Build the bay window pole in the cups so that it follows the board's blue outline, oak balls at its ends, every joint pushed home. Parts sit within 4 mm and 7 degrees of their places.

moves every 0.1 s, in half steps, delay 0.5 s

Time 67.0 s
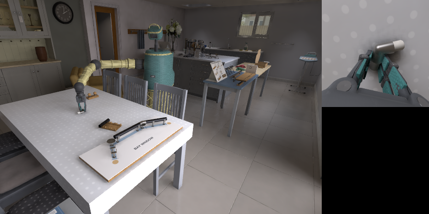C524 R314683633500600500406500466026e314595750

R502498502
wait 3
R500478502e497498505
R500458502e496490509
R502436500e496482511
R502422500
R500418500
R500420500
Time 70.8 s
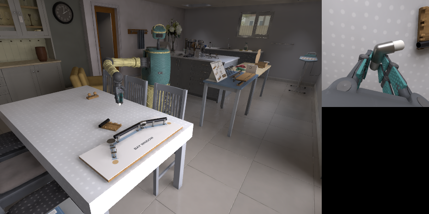C524 R410655622500600500429500429026e359586727

R504498499 B555502553
B559503555
B563503558
B566504561
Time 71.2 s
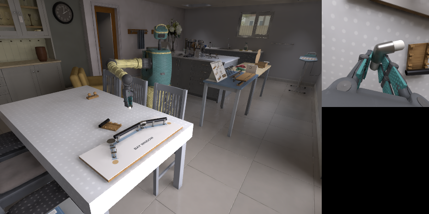C524 R440655600500600500437500422026e380586697

B568504563
B569504563
B570504564
B570504565
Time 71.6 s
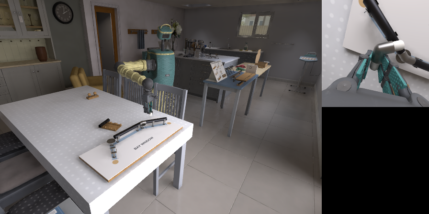C524 R491655572500600500451500413026e418586657

R505496505 B569504564
B568504562
B566504560
B563504558
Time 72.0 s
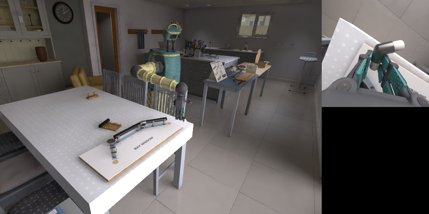C524 R557655550500600500468500405026e469585619

B559503554
R498498502 B556503550
R494498499 B551503547
B545502542
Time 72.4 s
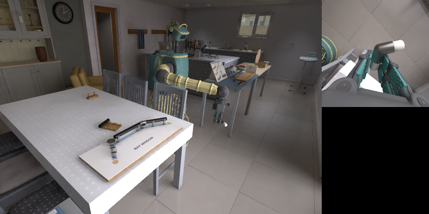C524 R626655541500600500487500401026e527585592

B540502535
B534502530
R498496502 B528501525
B521501518
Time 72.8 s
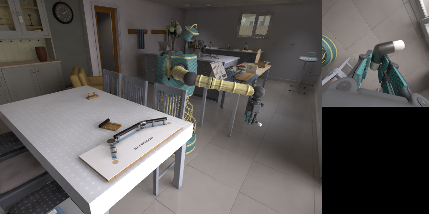C524 R686655545499600500504500400026e577585578

R494492501 B514501513
B507501507
B503501501
B505501495
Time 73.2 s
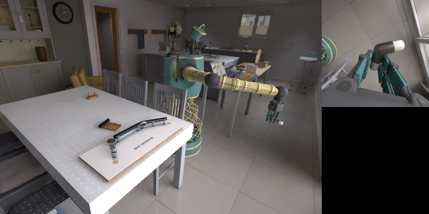C524 R726656552499600500516500401026e608586573

B510501490
B516501483
B521500476
R498500498 B527500469
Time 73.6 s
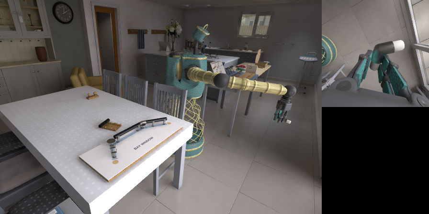C524 R734655553499600500518500402026e616586572

B532500465
R500500500 B537499459
B541498452
B546498449
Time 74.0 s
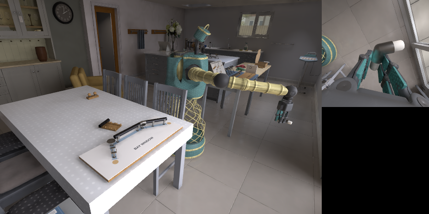C524 R733655547500600500515500401026e614586569

B550498447
R502500502 B554497442
R500498500500502500500 B557496438
R496498499 B561496436
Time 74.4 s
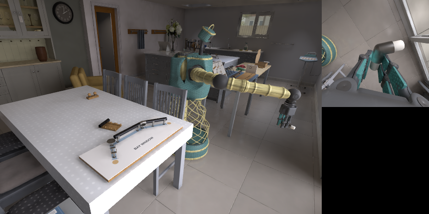C524 R724655527499600500505500400026e608586560

B564496435
B566495434
B568495431
B569495431
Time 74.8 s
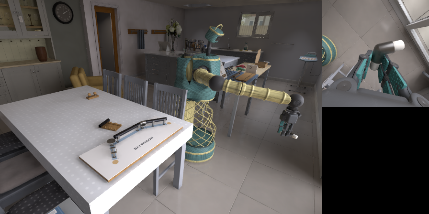C524 R706655497499600500488500401026e596586548

B570494431
B571494430
B571494432
B571495433
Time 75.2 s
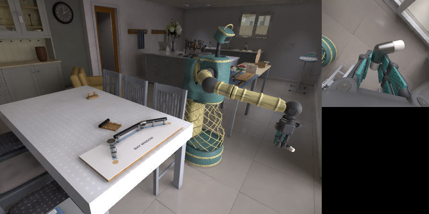C524 R677655465499600500468500405026e579586537

B571495433
B570495432
B568495433
B566495435
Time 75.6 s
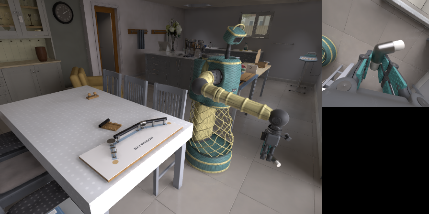C524 R639655437500600500448500415026e559586529

B564495438
B562496441
B559496444
B555496446
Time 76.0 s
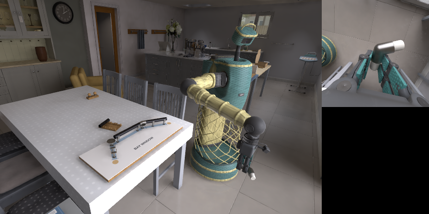C524 R597655418500600500431500428026e539586524

R500496502 B551497451
R502496502 B547497456
B543497459
B539498465
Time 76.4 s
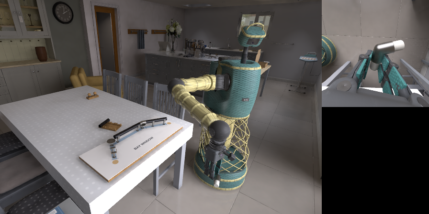C524 R557655408500600500418500442026e521586524

R502496502 B534498471
B529498475
B524499481
R502496500 B519499488
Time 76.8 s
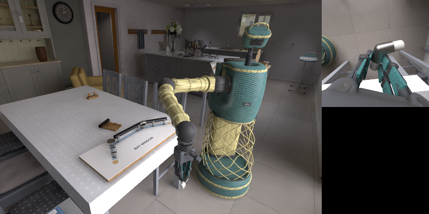C524 R519655408500600500409500458026e506586527

R505498497 B514499491
B508499495
B503499497
B500499491
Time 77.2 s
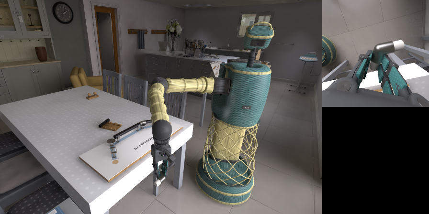C524 R501655410500600500406500466026e497586530

B499499479
R499498504 B500499465
R497498505 B500499454
R496498503 B500499445
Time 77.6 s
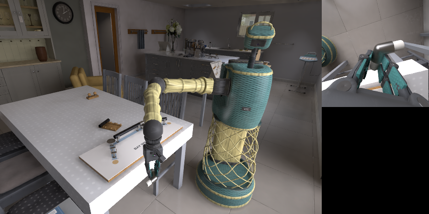C524 R496655408500600500405500468026e496586528

R500496502 B499499437
R501496504 B499499431
B500499426
B500499424
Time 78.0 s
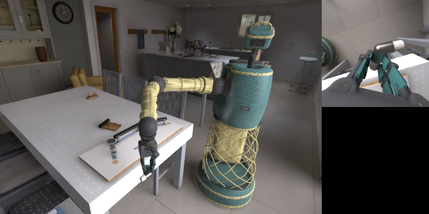C524 R483655422500600501403500475026e490586545

B499499426
B498499429
B499499432
B499499439
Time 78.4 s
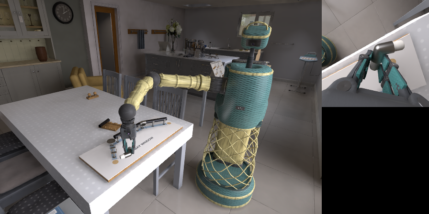C524 R453655462500600500400500494026e485586583

B499499449
R503498495 B499499460
B499499471
R503498493 B499499484
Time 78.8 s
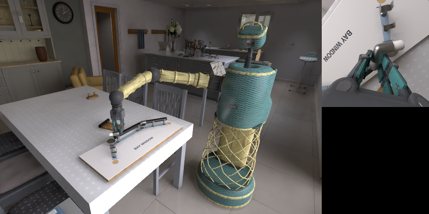C524 R430655513500600500401500517026e488586623

R502498491
hold
hold
hold
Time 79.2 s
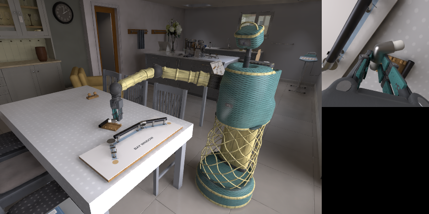C524 R421655549500600500405500531026e493586646

R501498484500516500500 B500500500
R501498463500534500500
R502498447502548500500
R504498440502556500500
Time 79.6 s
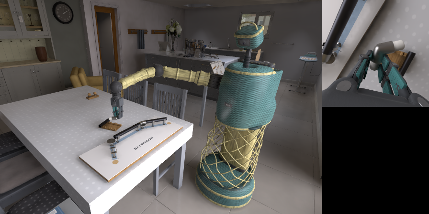C524 R421655552500600500405500532026e494586647

R502498436500562500500
R501498434500564500500
R501498434500562500500
R503498434500562500500
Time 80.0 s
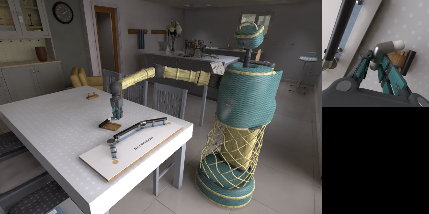C524 R421655547501600501412500548026e493585641

R502496436500564500500
R502496436500564500500
R501498434500562500500
R501498434500562500500
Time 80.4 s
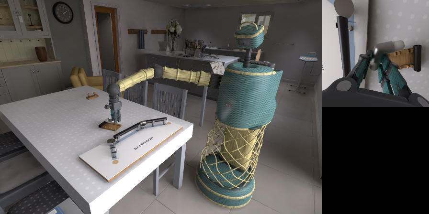C524 R420655533502600501444500583026e492584626

R501498434500562500500
R502498436500562500500e507512435
R502498436498564500500
R501500434495564503500
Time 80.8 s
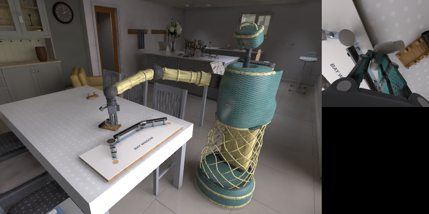C524 R420655519503600500489500599026e492583612

R501498434495562505500
R502498436495562505500
R502502438495562505500
R501508445495560503500
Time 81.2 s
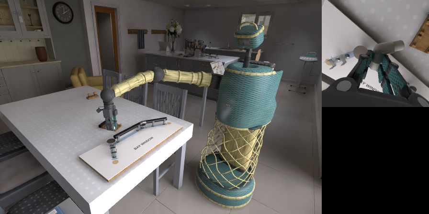C524 R420655505504600499536500593026e494585597

R501522453495548503500
R501534463496534503500
R500536478498518502500
R500530490
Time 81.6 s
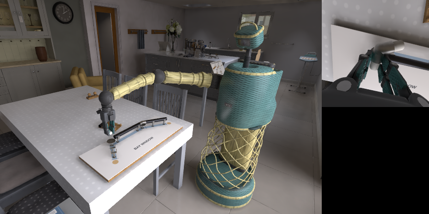C524 R420655490499600495575504566026e496586586

R500516498
hold
hold
hold
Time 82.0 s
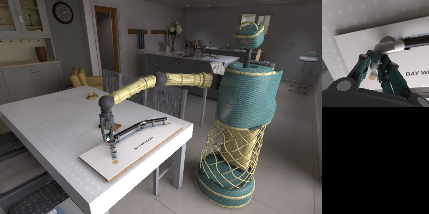C524 R420661481495600493592507539026e498590578

hold
R505506503
R507514507502500502500
R506516509
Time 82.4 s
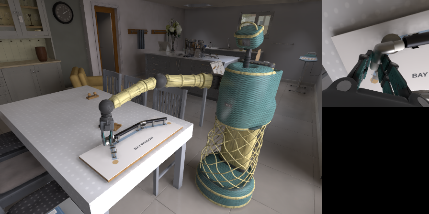C524 R420664480495600492592508538026e498591577

R505510507
R507504505
R507500507
R505496507
R505494505502500498500
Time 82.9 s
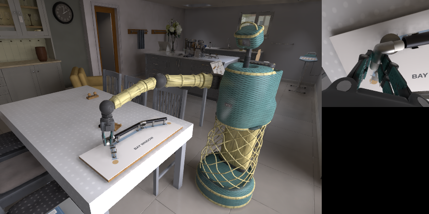C524 R420666481494600493592508538026e498591579

R505498505505500497500
R507504507509500494500
R510506510509500494500
R508504511507500496500
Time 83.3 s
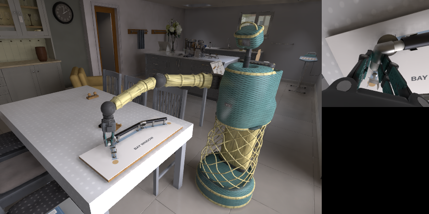C524 R421668483494600494592508538026e497591582

R508502511
R510502508502500498500
R507500505502500498500
R502500502
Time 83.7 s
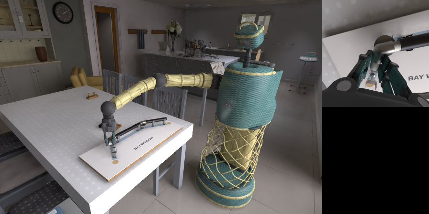C524 R423668484498600497592503538026e498591580

hold
hold
R502500500500500500516
hold
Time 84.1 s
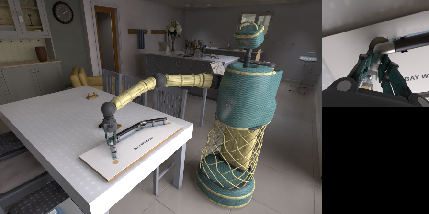C524 R424669486499600500592501538026e497591581

hold
hold
hold
hold
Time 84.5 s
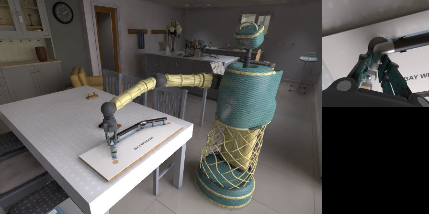C524 R424669486500600500592500538031e497591581

hold
hold
hold
R500500498
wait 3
R502470500
R502442500
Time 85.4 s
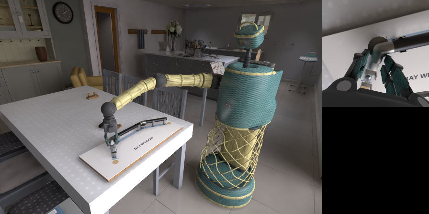C524 R424669486500600500592500538043e497591580

R502428500
R502436500
R500462500
R502488500
hold
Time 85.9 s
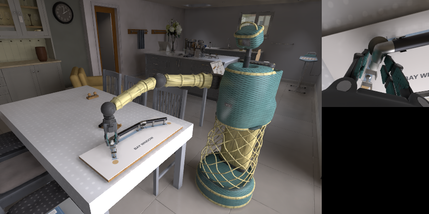C524 R424663486499600500592500538043e497588581

hold
B501500500
B508500500
R500500500 B519500500
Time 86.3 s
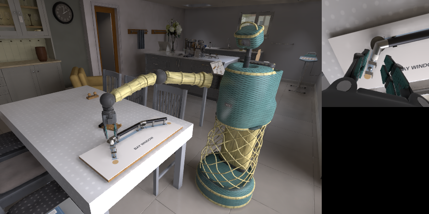C524 R425654486499600500592500538043e498584581

B527500501
B524500503
B513500503
hold
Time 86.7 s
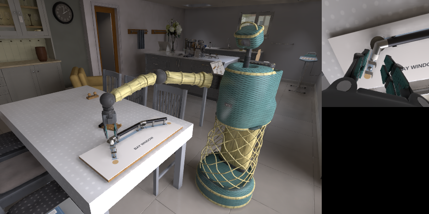C524 R424654486499600500592501538043e497584581

hold
hold
hold
hold
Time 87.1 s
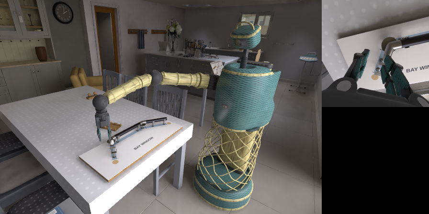C524 R416656479500600501592500539043e490584574

hold
hold
hold
hold
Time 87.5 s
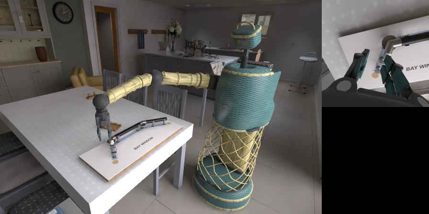C524 R417655479500600501592500539043e490584574

R490498520500506500500
R478498545500514500500
R465500572500520500500
R456502586500524500500
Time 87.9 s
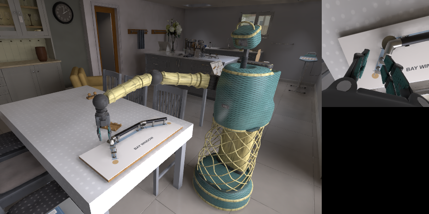C524 R417654479500600500592500539043e490584574

R451500593500526500500
R452500595500528500500
R452500597500528500500
R452502597500528498500
